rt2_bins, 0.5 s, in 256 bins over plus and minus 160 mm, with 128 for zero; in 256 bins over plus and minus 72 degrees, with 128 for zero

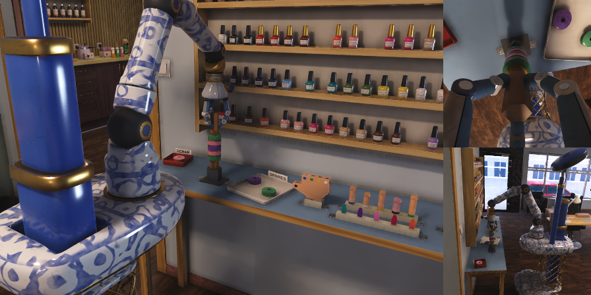R 506 43 225, -1 0 -100, -62 -78 1, 21, tips 0 -18 145, 15 9 145, -16 10 146. Base. Camera -602 -709 563, 80 52 -31, 55 -84 0

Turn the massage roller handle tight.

0 128 128 128 128 127 74 245 128 128 128 129 128 129 126 127 129 128 128 128
